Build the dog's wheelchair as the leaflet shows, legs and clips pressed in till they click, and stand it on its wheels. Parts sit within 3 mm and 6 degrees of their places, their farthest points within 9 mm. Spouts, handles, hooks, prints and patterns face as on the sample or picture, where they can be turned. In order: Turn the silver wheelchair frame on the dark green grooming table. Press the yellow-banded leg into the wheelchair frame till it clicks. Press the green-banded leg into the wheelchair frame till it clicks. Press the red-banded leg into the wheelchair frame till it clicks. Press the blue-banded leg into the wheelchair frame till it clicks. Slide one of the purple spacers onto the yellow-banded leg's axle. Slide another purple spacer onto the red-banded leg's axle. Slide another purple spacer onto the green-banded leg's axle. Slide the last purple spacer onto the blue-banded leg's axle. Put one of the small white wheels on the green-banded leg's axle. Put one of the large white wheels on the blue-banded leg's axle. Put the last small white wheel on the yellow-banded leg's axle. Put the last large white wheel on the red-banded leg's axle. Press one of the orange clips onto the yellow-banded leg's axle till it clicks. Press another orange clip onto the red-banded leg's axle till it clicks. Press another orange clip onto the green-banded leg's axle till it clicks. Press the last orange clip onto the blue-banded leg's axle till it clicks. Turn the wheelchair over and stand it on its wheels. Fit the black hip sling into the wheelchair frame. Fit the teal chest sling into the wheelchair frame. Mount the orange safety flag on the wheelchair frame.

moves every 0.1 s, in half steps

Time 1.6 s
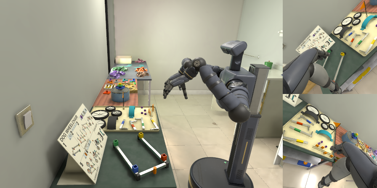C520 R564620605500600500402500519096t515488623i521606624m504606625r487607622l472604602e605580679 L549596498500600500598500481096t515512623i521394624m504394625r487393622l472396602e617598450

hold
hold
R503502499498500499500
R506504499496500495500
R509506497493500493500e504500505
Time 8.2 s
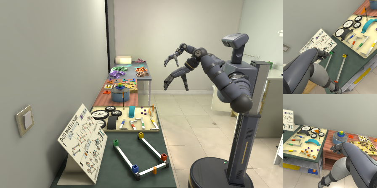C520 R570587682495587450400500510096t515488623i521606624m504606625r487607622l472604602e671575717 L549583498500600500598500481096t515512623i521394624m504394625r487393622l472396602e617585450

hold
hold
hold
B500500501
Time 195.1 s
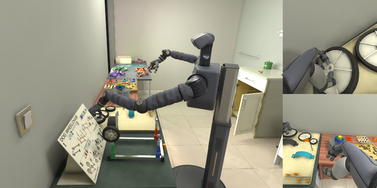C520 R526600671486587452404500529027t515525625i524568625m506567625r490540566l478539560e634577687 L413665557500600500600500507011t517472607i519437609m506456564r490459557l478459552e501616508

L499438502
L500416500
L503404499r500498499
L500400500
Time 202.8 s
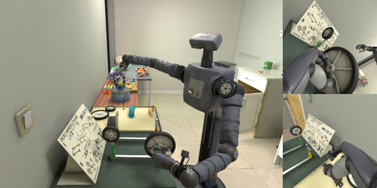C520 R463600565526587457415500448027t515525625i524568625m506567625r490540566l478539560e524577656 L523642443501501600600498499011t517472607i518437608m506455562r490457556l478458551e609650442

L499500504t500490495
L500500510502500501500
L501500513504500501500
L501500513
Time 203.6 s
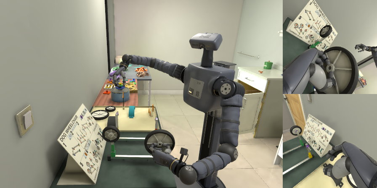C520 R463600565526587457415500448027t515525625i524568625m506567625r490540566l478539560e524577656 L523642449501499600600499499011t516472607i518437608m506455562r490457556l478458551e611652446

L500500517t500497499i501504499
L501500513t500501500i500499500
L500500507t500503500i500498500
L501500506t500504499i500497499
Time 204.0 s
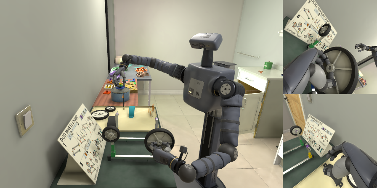C520 R463600565526587457415500448027t515525625i524568625m506567625r490540566l478539560e524577656 L523642451501499600600499499014t516474608i518435609m506455562r490457556l478458551e612653447

L500500510498498499500t499504500i499496500
L501500516t500503499i499493499m500501505r500502504l501502502
L502498518499498502500i499495500m500501506l501503503
L500500517499498502500i500498499m500499507r500502507l500502505
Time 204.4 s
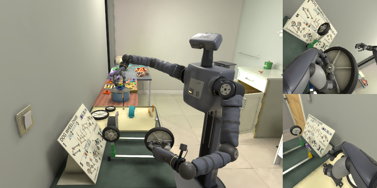C520 R463600565526587457415500448027t515525625i524568625m506567625r490540566l478539560e524577656 L523642455500500600600499500020t516478606i517429608m506456567r490459559l479461554e613655449

L500500510t501500500m500500506r500500504
Lm500500506r500501506l500500505
Lt501497499i500503499m500501503r500500503
Lt501494498i501506498m500500498r500500499l501499500
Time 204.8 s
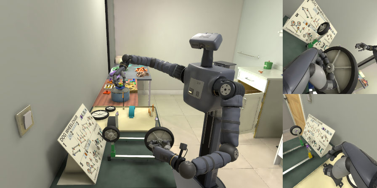C520 R463600565526587457415500448027t515525625i524568625m506567625r490540566l478539560e524577656 L523642456500500600600499500018t517477606i517431607m506456573r490460565l478461559e614655449

Lt501492498i501507498l501499497
L500500490t500501501i499498501m500500502r500500501l500500501
L499500477i499495502r500500502l500500502
L499500458501502498500t500504501i499494502l500501502
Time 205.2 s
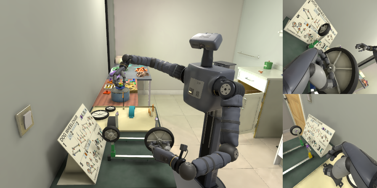C520 R463600565526587457415500448027t515525625i524568625m506567625r490540566l478539560e524577656 L523642452500500600600499500017t517475606i517430607m506456574r490459565l478461559e613654448

L499500458503504499500i500498501r500500501l500500501
L499500477t500501500
L501500496500500500500i500501500
hold
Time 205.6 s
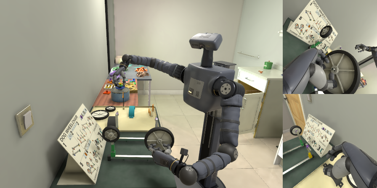C520 R463600565526587457415500448027t515525625i524568625m506567625r490540566l478539560e524577656 L523642448501499600600499499019t517477606i517430608m506456575r490459566l478461560e611652445

hold
hold
R500498500 L500498500
R500488500e500488500 L500488500e500488500
R500472500e500472500 L500472500e500472500
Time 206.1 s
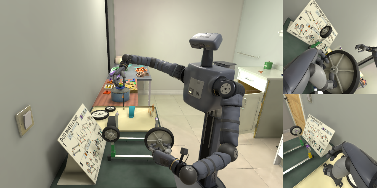C520 R463599565526587457415500448027t515525625i524568625m506567625r490540566l478539560e524576656 L523641448501499600600498499019t517477606i517430608m506456575r490459566l478461560e611651445

R500458500e500460500 L500458500e500460500
R502450501e498456499 L502450501e501458498
R501452498e498458499 L500452500e501458498
R500456500e498460499 L501456498e500460500
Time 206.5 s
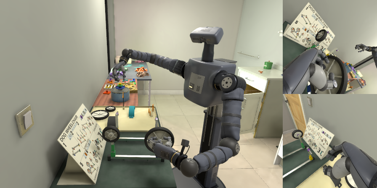C520 R463589565526587457415500448027t515525625i524568625m506567625r490540566l478539560e524567656 L523631448501499600600499499019t517477606i517430608m506456575r490459566l478461560e611642445

R500460500e500460500 L501460498e500460500
R500462500e500460500 L500462500e500460500
R502466501e502462501 L500466500e499460502
R502476501e503466502 L500476500e501464503
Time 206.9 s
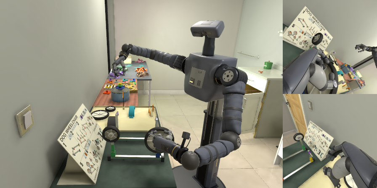C520 R463580565526587457415500448027t515525625i524568625m506567625r490540566l478539560e524558656 L523622448501499600600499499019t517477606i517430608m506456575r490459566l478461560e611633445

hold
hold
R498500499
hold
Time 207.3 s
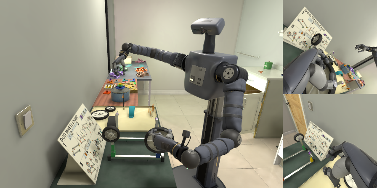C520 R463579565526587457415500448027t515525625i524568625m506567625r490540566l478539560e524556656 L523621448501499600600498499019t517477606i517430608m506456575r490459566l478461560e611631445

hold
R497516512503506499500t500495500i500506500m501506500
R489536527507514500500t500486500i500514500m501515500
R481556543510524500500t500479500i500521500m500522500
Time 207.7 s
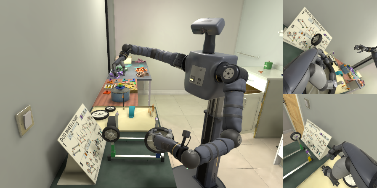C520 R462583568524588458412502453038t515520625i524574625m506574625r490540566l478539560e525557657 L523621448501499600600499499019t517477606i517430608m506456575r490459566l478461560e611631445

R474570552513530499500t500474500i500525500m500525500
R472576556514532497500t500475498i500523499m500525500
R472576556516532499500m500516500
R473578557514532500500i500507499
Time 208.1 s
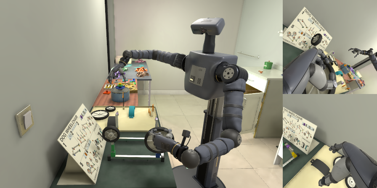C520 R455599580516591463403507475096t515491624i524603625m507604626r490540566l478539560e529560660 L523621448501499600600499499019t517477606i517430608m506456575r490459566l478461560e611631445

R474578555514532500500
R473576554516530499500t500499500
R472576556516530499500
R472578556516532499500
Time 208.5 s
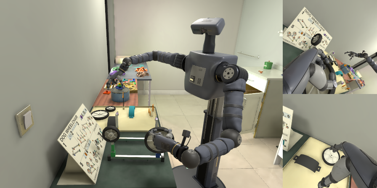C520 R449617593509595470400509500096t515488623i524605624m506605626r490540566l478539560e530562660 L523621448501499600600499499019t517477606i517430608m506456575r490459566l478461560e611631445

R472578556514532500500
R473578554514532500500
R473578554516532499500
R472576556516532499500e465496476
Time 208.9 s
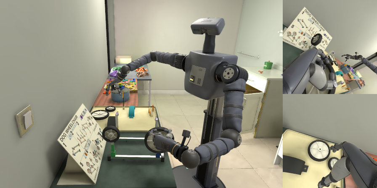C520 R442635606503598480404509525096t515488623i524605624m506606626r490540566l478539560e525563657 L523621448501499600600499499019t517477606i517430608m506456575r490459566l478461560e611631445

R472576556517532500500e459498472
R471578553516532501500e456504465
R471576553514532500500e455516460
R470576555514532500500e459526457
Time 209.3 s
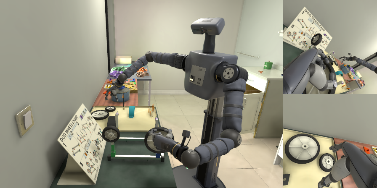C520 R435652618500600490413505549096t515488623i524605624m506606626r490540566l478539560e516564650 L523621448501499600600498499019t517477606i517430608m506456575r490459566l478461560e611631445

R473576554516530499500
R478562543513524499500
R484542530507518500500
R493520514504510501500
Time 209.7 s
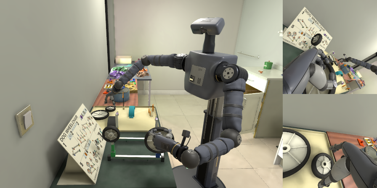C520 R430666628500600499423501564096t515488623i524605624m506605626r490540566l478539560e509570641 L523621448501499600600498499019t517477606i517430608m506456575r490459566l478461560e611631445

R499504504
hold
hold
R500510500
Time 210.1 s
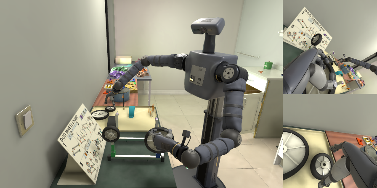C520 R430667629500600500424500565096t515488623i524605624m506606626r490540566l478539560e508570640 L523621448501499600600499499019t517477606i517430608m506456575r490459566l478461560e611631445

R500522500
R500528500
R500530500
R500528500
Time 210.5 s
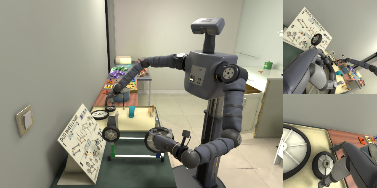C520 R430673629500600500424500565096t515488623i524605624m506606626r490540566l478539560e507573637 L523621448501499600600499499019t517477606i517430608m506456575r490459566l478461560e611631445

R502522501
R500518500
R500514500t500508501i499496501m500496500
R500508500t500509501
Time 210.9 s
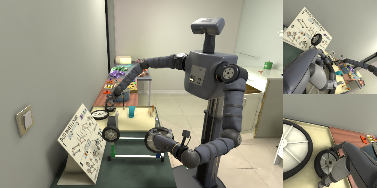C520 R430677629500600500424500565096t515490623i524604625m506605625r490540566l478539560e506576635 L523621448501499600600499499019t517477606i517430608m506456575r490459566l478461560e611631445

Rt500505501m500496500
Rt500500501i500500501m500495500
Rm500495500
Rm500495500
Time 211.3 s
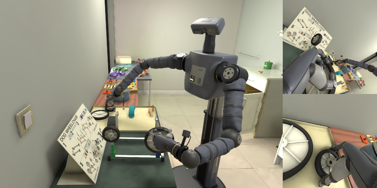C520 R430677629500600500424500565096t515491624i524605624m506600625r490540566l478539560e506576635 L523621448501499600600499499019t517477606i517430608m506456575r490459566l478461560e611631445

Rt500504501i500499500m500499500
Rt500512503i500498501m500498501r500500499l500500499
R500500500t501519504i500494502m500495501r500500497l501500497
R500496500t501523503i500492502m500492500
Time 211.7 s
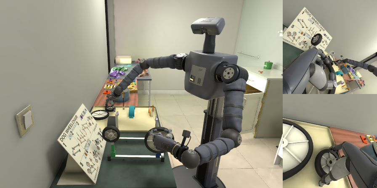C520 R430677629500600500424500565094t515493625i524605625m506600626r490540564l479539558e506576635 L523621448501499600600499499019t517477606i517430608m506456575r490459566l478461560e611631445

R499488502t501520503i499491503m500490500r500500497l501501497
R499474502t500517502i499490503m500489500r500500497l501501497
R502462501r500500497e508476517
R501456498r500500497l500500498e506476516
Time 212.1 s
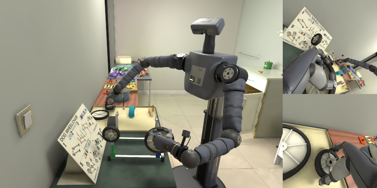C520 R430671629500600500424500565092t515494625i524604625m506599626r491540561l479540555e507573638 L523621448501499600600498499019t517477606i517430608m506456575r490459566l478461560e611631445

R500458500r500500497l500500498e509478516
R500470500
R500482500t501518503m500491500r500501498l500501498
R500492500
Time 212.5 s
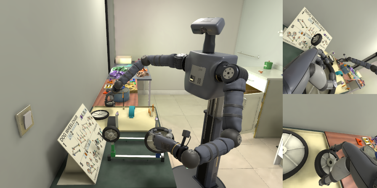C520 R430665629500600500424500565092t515494625i524604625m506599626r491540558l479540552e509570641 L523621448501499600600499499019t517477606i517430608m506456575r490459566l478461560e611631445

hold
Ri499492502r499501499l500501499
hold
R501498498498500499500
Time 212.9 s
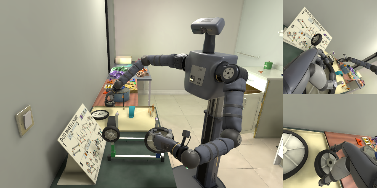C520 R430665629500600500424500565093t515493624i524604625m506598626r490541557l478542551e509569641 L523621448501499600600499499019t517477606i517430608m506456575r490459566l478461560e611631445

R503494488494502498500m501492500r500501499
R508490474488504497500
R516482455478508493500
R521476441470510491500
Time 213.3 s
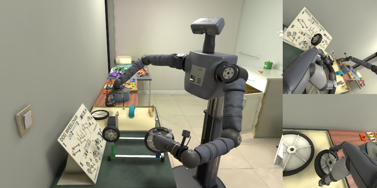C520 R433662621504599487428512568094t515493624i524604625m506598626r490542556l478542551e510568642 L523621448501499600600498499019t517477606i517430608m506456575r490459566l478461560e611631445

R522476433465510491500
R522476433466510489500
R522476433466510489500
R522478433466510489500e502488504
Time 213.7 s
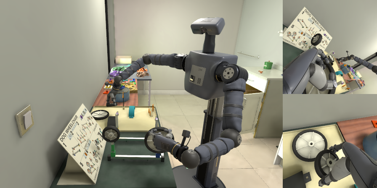C520 R438657605509592461435535567094t515493624i524604625m506598626r490542556l478542551e511567644 L523621448501499600600499499019t517477606i517430608m506456575r490459566l478461560e611631445

R523478434466510489500e504492505
R522476433465510491500e505496506
R523478434465510491500
R523478434466510489500
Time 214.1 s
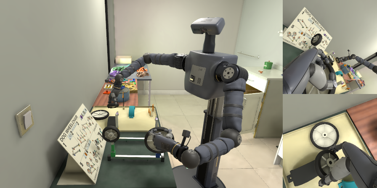C520 R443651589511578438443556560094t515493624i524604625m506598626r490542556l478542551e512566645 L523621448501499600600499499019t517477606i517430608m506456575r490459566l478461560e611630445

R523480434466510489500
R523480431466510489500
R523480431466510489500
R525478432465510491500
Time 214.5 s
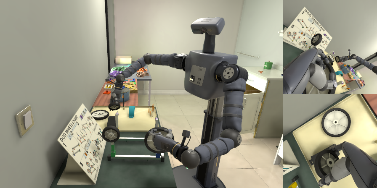C520 R448646573511558419453575547094t515493624i524604625m506598626r490542556l478542551e513567646 L523621448501499600600499499019t517477606i517430608m506456575r490459566l478461560e611631445

R525478432465510491500
R525480432466510489500
R524480429466510489500
R524480429465510491500
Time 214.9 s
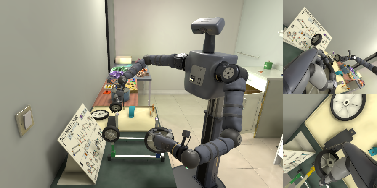C520 R453640557508534406463588529094t515493624i524604625m506598626r490542556l478542551e513569646 L523621448501499600600499499019t517477606i517430608m506456575r490459566l478461560e611631445

R524480429465510491500e495506494
R525480432468510490500
R523480431468510490500
R523484431470508491500
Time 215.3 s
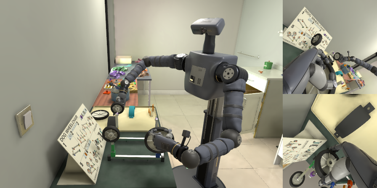C520 R458635541502509400471595508094t515493624i524604625m506598626r490542556l478542551e511572643 L523621448501499600600498499019t517477606i517430608m506456575r490459566l478461560e611631445

R517488439477506494500
R512492447488504497500
R507496458494502498500
R501498470
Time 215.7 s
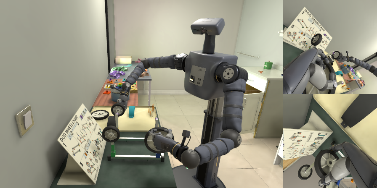C520 R460633530499500400474596500094t515493624i524604625m506598626r490542556l478542551e508575639 L523621448501499600600499499019t517477606i517430608m506456575r490459566l478461560e611631445

R500500486
hold
hold
hold
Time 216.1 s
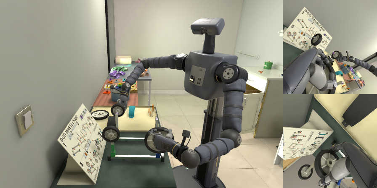C520 R460633529499500400474596500094t515493624i524604625m506598626r490542556l478542551e507575637 L523621448501499600600499499019t517477606i517430608m506456575r490459566l478461560e611631445

R501500496
R501500491i498491503r500501499
R501500488502500501500
R499500487
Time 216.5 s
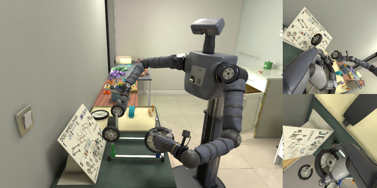C520 R460633527500501400473596501093t515493625i523604625m506599626r490543556l478542551e506575636 L523621448501499600600499499019t517477606i517430608m506456575r490459566l478461560e611631445

R501498484
R501500484
R502500479
R502500472
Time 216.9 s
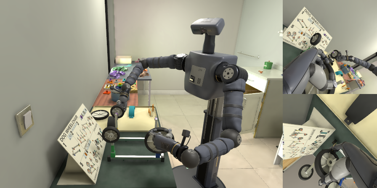C520 R461633523499501400473596501093t516494625i523604625m506599626r490543556l478542551e504574634 L523621448501499600600499499019t517477606i517430608m506456575r490459566l478461560e611631445

R501500470
R499498473
R501498477
R501500484t499513502i499494502m501493500
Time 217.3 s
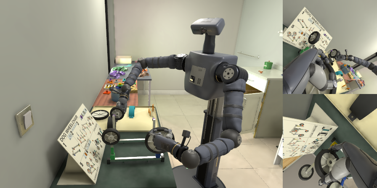C520 R461633517500501400473596501093t515494625i523604625m506599626r490543556l478542551e501573629 L523621448501499600600499499019t517477606i517430608m506456575r490459566l478461560e611631445

R500500493t500504501i500498501m500498500
R501500498501500498500t500499500i500501500m500501500
R501500498t501498500i500501500m500502500
R501500498500500500500t501499500m500503500
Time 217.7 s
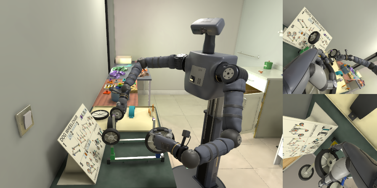C520 R461633517500501400474596501096t515490624i523606624m506601626r490543556l478542551e501573628 L523621448501499600600499499019t517477606i517430608m506456575r490459566l478461560e611631445

hold
hold
hold
Rt500501500i500499500m500496499r500497510l501497509
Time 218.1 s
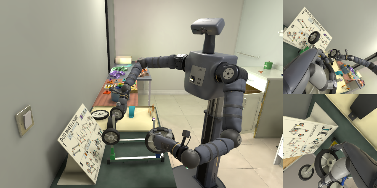C520 R461633517499501400474596501096t515489623i523606624m506603626r490543556l478541551e501573628 L523621448501499600600499499019t517477606i517430608m506456575r490459566l478461560e611631445

Rm500496500
Rm500495500
Rt500502501m500494500
hold
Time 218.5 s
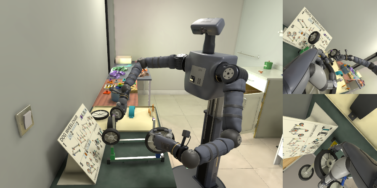C520 R461633517499501400474596501096t515487622i523604625m506597625r490540565l479538560e501573628 L523621448501499600600499499019t517477606i517430608m506456575r490459566l478461560e611631445

Rt500508503i501498501m500499500
Rt500516504i500496501m500497500r500501498l500501498
Rt500522505i500493502m500494501r500500497l501500497
Rt500520504i500491502m500490500r500500497l501500497
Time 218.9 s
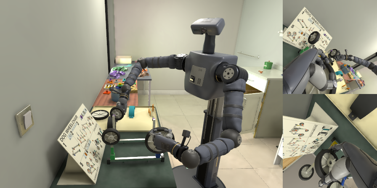C520 R461633517499501400474596501094t514492624i523603625m506599625r490540563l479539558e501573628 L523621448501499600600499499019t517477606i517430608m506456575r490459566l478461560e611631445

Rt501518503m500489500r500500497l501500497
Rt501517503m500488500r500500497
R497500508i499493502r500500497l500500498
R496500519t501516503r500500497l500500498
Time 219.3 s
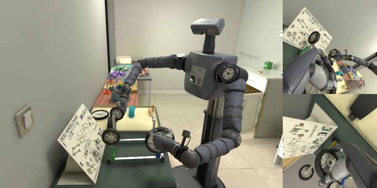C520 R461633518500501400474596501092t515493624i524602626m506598625r490540560l479539555e501573629 L523621448501499600600499499019t517477606i517430608m506456575r490459566l478461560e611631445

R496500524500498500500
R493498522500494500500i499492502r500501498l500501498
R485500514503486499500
R481500504504480501500 L500500500
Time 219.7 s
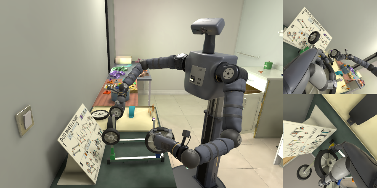C520 R458633522507503400474596501092t515492624i524601626m506598625r491541558l479540553e503577632 L523621448501499600600499499019t517477606i517430608m506456575r490459566l478461560e611631445

R479500495503476502500t501516503r499501499l500501499
R479500495502476501500
R485500497503482499500
R491498499503490499500r500501499l500501499
